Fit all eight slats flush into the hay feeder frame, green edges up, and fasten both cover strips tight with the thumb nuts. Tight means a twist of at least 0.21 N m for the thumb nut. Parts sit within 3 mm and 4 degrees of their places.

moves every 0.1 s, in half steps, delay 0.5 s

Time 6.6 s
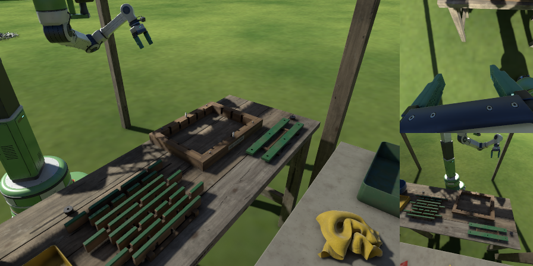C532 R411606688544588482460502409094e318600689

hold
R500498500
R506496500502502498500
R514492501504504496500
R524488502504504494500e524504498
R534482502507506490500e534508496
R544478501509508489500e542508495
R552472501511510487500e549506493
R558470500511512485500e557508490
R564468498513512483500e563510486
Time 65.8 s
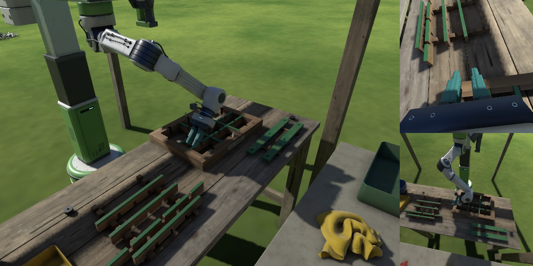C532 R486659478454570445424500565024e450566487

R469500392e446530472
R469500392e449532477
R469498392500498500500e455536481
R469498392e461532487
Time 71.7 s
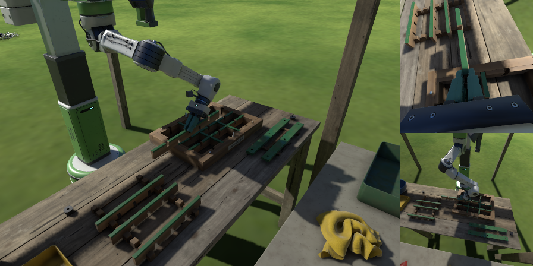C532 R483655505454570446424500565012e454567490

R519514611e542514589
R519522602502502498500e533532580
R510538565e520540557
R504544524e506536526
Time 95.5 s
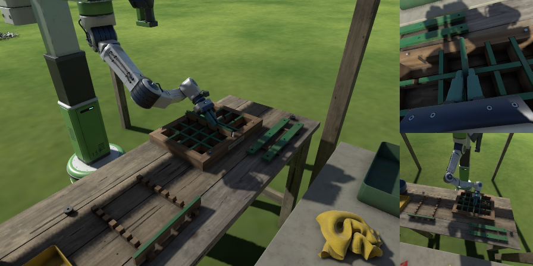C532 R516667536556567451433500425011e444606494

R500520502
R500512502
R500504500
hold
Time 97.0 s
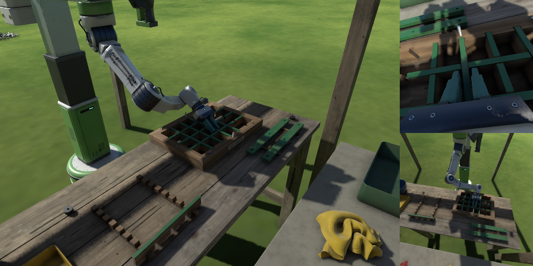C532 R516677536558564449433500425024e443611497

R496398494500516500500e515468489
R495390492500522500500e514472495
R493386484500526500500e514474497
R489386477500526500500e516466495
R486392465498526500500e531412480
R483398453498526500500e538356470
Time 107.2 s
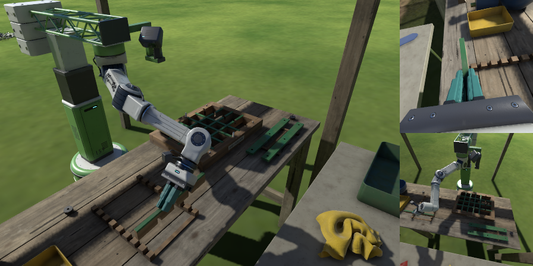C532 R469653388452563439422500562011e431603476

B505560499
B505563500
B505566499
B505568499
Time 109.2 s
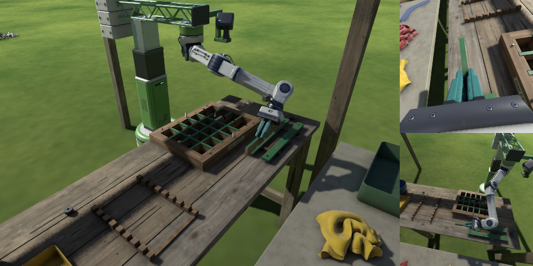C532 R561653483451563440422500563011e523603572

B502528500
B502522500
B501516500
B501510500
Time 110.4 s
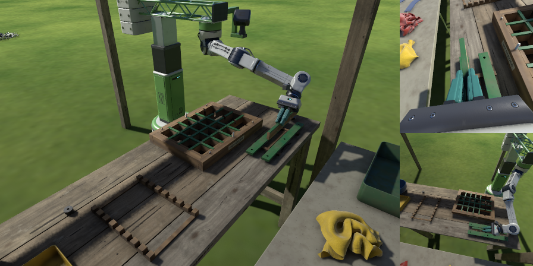C532 R586653510451563440423500563011e549603599

R464498532500470498500e374470468
R459498539502464498500e369462477
R455500543502462500500
R455498545502460500500
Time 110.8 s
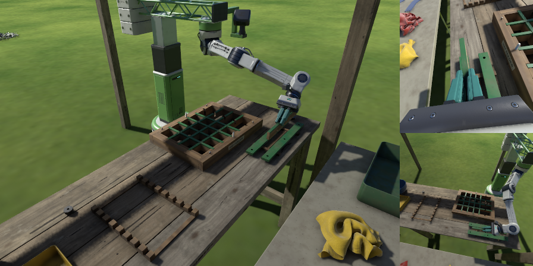C532 R586653510451563439422500562011e549602599

R455500545502460498500
R455502545502460498500
R457502545502460500500
R457502547502460500500
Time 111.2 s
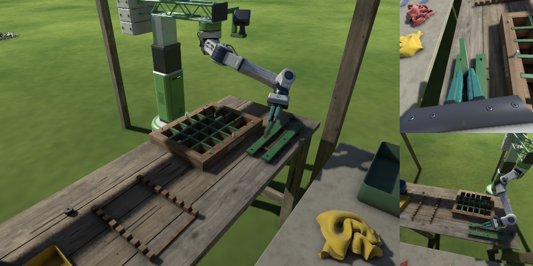C532 R577653518469563429409500540011e520594593

R455500547502462500500e402476532
R455502547502462500500e405480536
R457502547502460500500e405484542
R457502547502460500500
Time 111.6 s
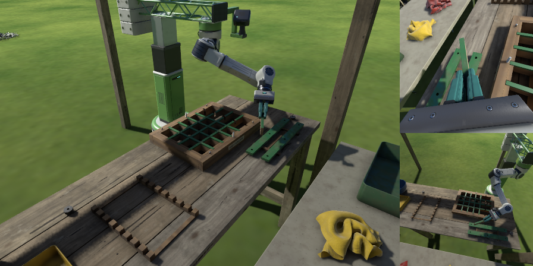C532 R570653526488564424401500516011e501590594

R457500549502460500500
R457502549500460500500
R455502549500460500500
R457502549502460500500
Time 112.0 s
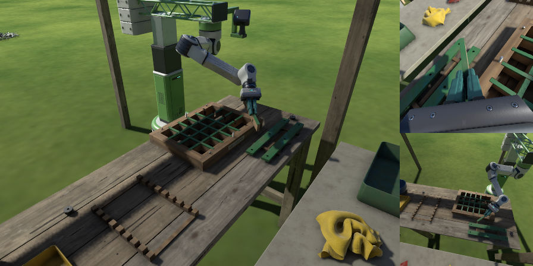C532 R559654537511565425401500485011e476585602

R457504549502462500500
R455506549502462500500
R457514549502460500500
R461522546502462500500
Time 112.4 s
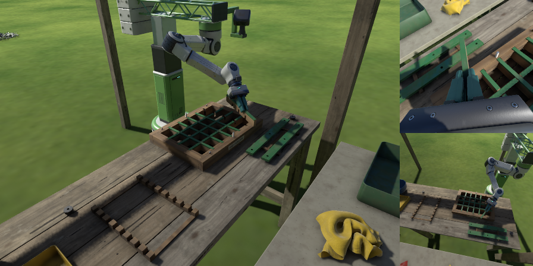C532 R552654546530565430408500461011e461584611

R474536530500474500500
R489544511500488500500
R500534502
hold
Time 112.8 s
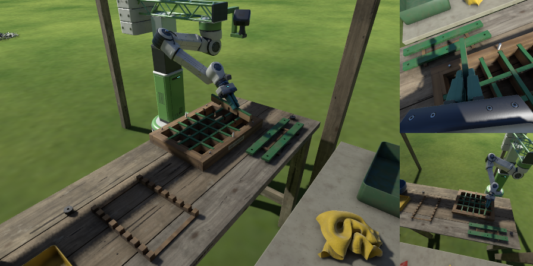C532 R542655557548566442423500437011e447582625

R500502500
R500500500
hold
R500500500
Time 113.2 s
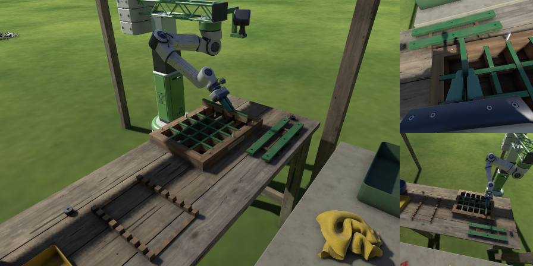C532 R538663562556566450434500425011e440586631

R502502498
R502506498
R502508500
R500510500
R500512500
R502512500
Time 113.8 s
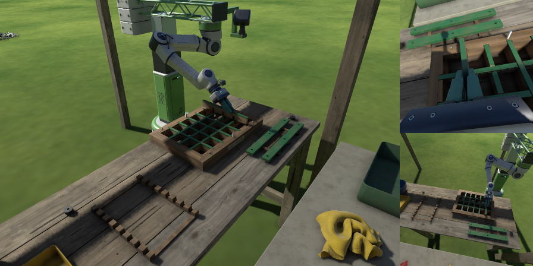C532 R538664562556566450433500425011e440588631

R504508498500500502500
R502506496
R500510498
R500518500
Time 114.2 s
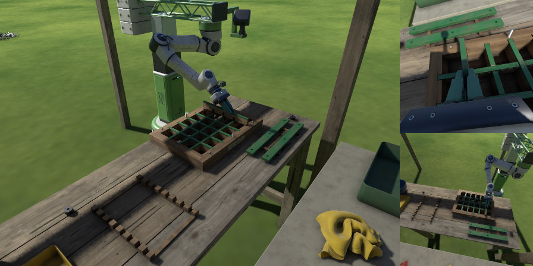C532 R539666562556566450433500425011e440589630

R500524500498500498500
R498528500496500496500
R500530502496500496500
R500526502498500496500
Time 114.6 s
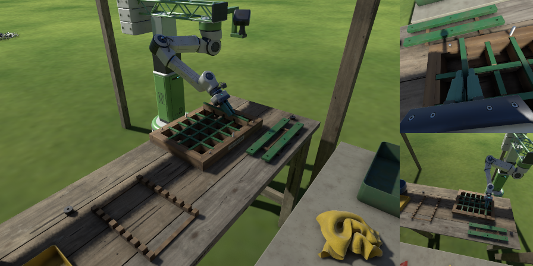C532 R539668562556566450434500425011e440592629

R500518500
R498510500
hold
hold
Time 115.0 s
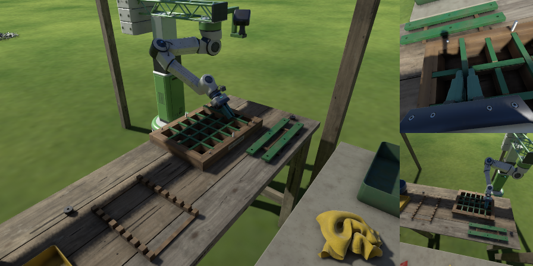C532 R539672562557565449434500425011e439598630

R500504500500500500513
hold
hold
hold
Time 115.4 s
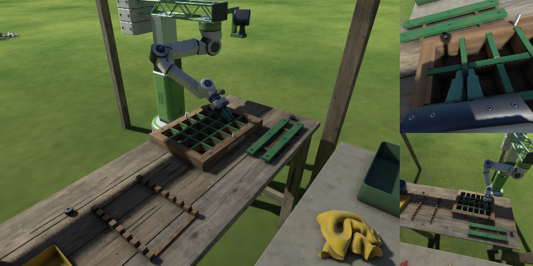C532 R539676562558563449434500425011e438604631

hold
R500502500
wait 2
R500470500500504500532
R502442498500510500500
R511430489500520500500
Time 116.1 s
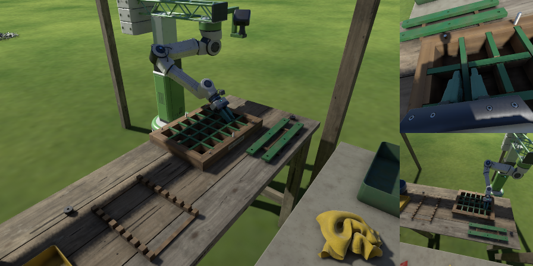C532 R539677562558563449434500425025e438605631

R523438480500532500500e526466472
R538450470500538500500e543482451
R549464463500538502500e559488434
R555476458500538502500e577498423
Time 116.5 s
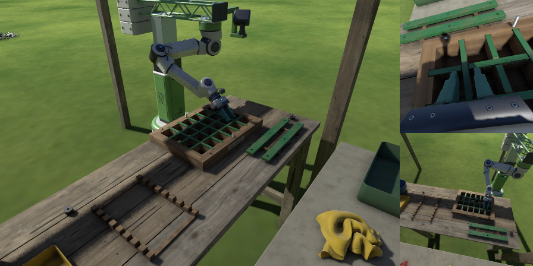C532 R539673562557563448432500426038e438603631

R557486456500538500500
R557496458500538500500
R559498458500538500500
R559498460500538500500
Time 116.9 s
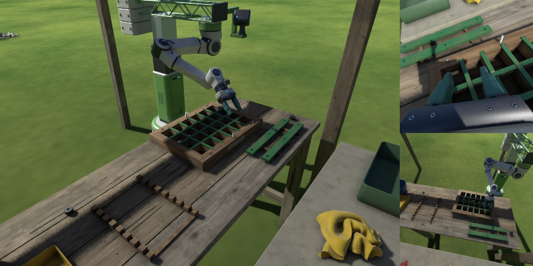C532 R544661557544563436418500443056e443595625

R559498460502538500500
R557500460502538502500
R557500460500538502500
R557500462500538500500
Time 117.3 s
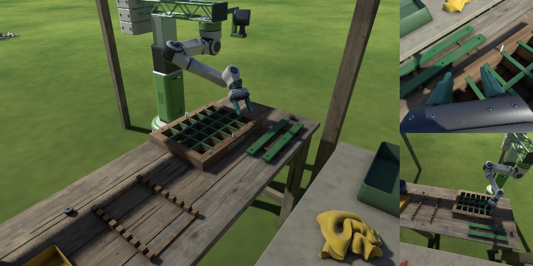C532 R556659548525564427405500467056e459596610

R559498462500538500500
R559498462500536500500
R559500464500536500500
R557502464500538500500e620518498
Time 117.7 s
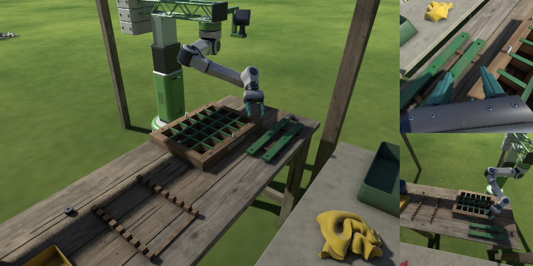C532 R570659538501565424400500498056e487599596

R559502464500538500500e626516506
R556510466500536500500
R552518467500534500500
R542530475500534500500
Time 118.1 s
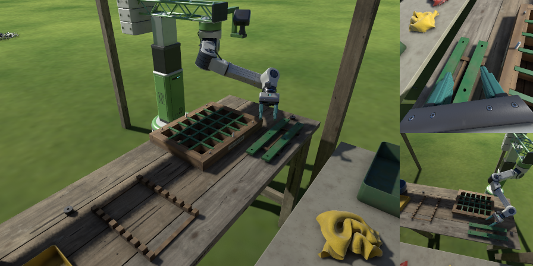C532 R582659530481565426403500525056e511603592

R529542482500532500500
R517550489500524500500e595542546
R507554492
R500542496
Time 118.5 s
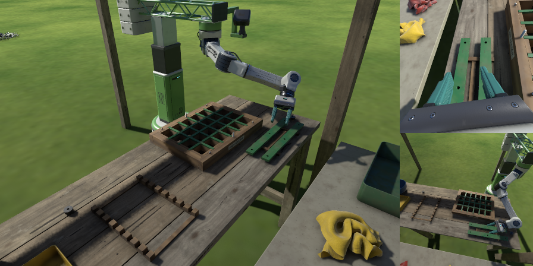C532 R592661523464565433412500547056e531606593

R498524498
hold
hold
hold
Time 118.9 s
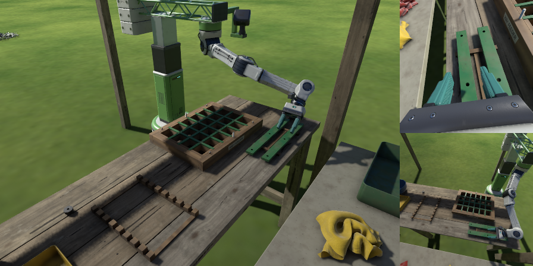C532 R598670520452566442423499564056e556616602

hold
R502514498
R504528496
R504534498
R500526500
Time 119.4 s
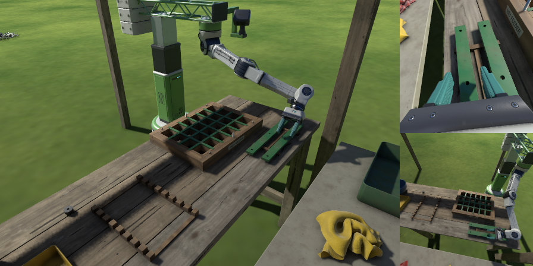C532 R598674520452566442423499564056e558619604

R500516500
R500504500498500500500
hold
R498500500500500500460
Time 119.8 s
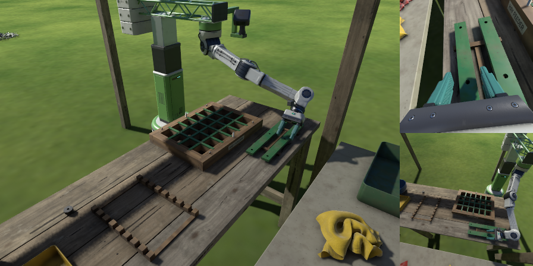C532 R598678519452566442423499564056e560622606

R500500500500500500460
R502500502500500500460
R500498500500500500460
R500498500500500500460
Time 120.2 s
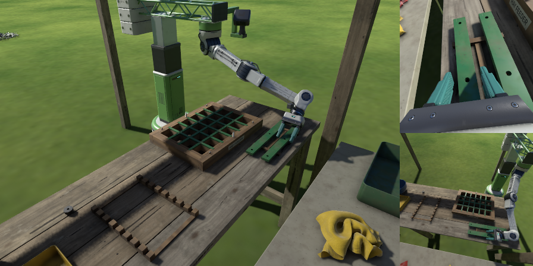C532 R598681519452565442423500564056e562625607

R500498500500500500462
hold
hold
hold
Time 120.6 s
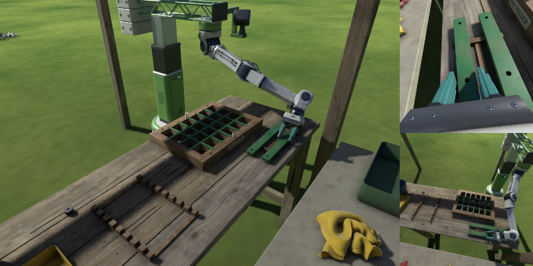C532 R598681519452565442423500564040e562625607

hold
hold
R498486500
R500474500
R500478500
R500490500
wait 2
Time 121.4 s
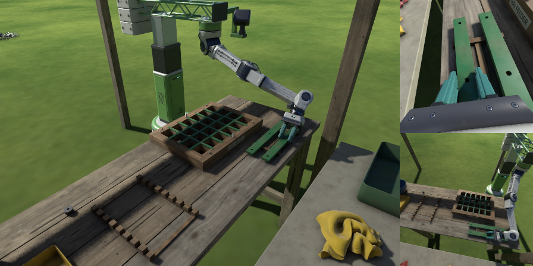C532 R598681519452565442423500564038e562625607

R500498502
hold
hold
R500494500
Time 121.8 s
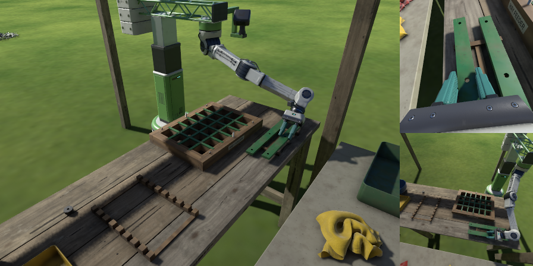C532 R598678519452565442423500564038e561623606

R500482500e498478498
R500466500e496462498
R500452500e494454496
R500462500e496466498
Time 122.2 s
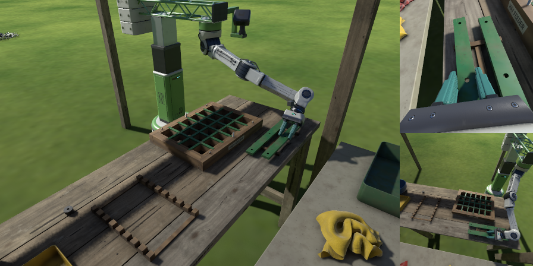C532 R598678519452565442423500564038e560622606

R500476500e500476502
R500480502e500478502
R500472502e498474502
R500464500e498468500
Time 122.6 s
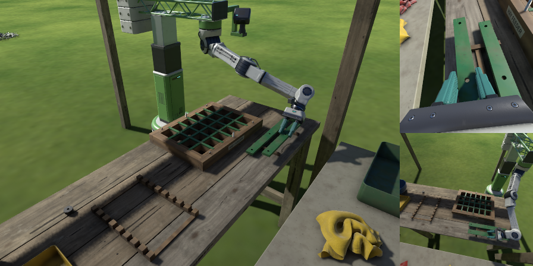C532 R598673519452565442423500564038e560618605

R500472500e500472502
R500474500e500474502
R500472502e500472502
R500464500e498466500
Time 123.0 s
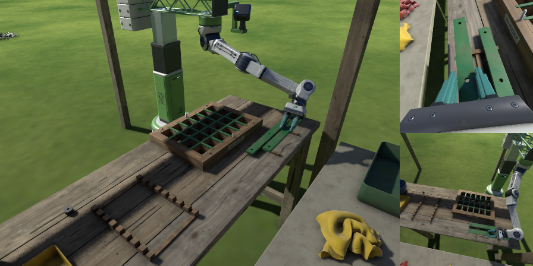C532 R598667519452565442423500564038e560612605

R500470500e498472500
R498476500e498480500
R500478502e500478504
R500484500e504478506
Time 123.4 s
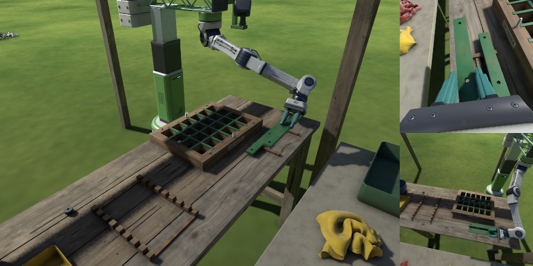C532 R598661519452565442423500564038e560606605

Re504490504
Re500498502
hold
hold
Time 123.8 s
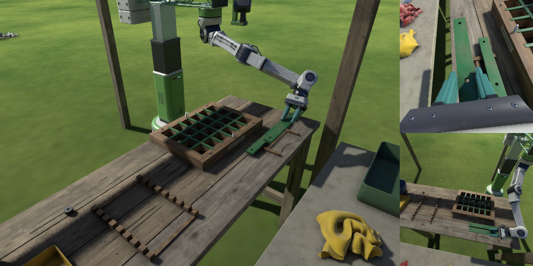C532 R598655519452565442423500564038e560600605

Re498500502
hold
hold
R470500498
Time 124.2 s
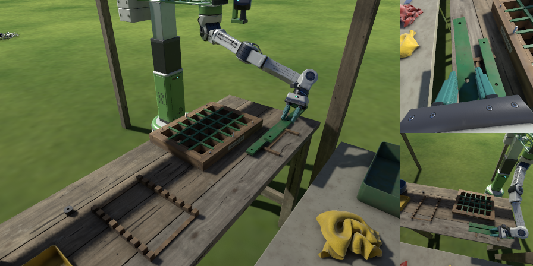C532 R598655519452565442423500564038e561599606

R438502498
R410502494
R402504496500502500500
R396506495
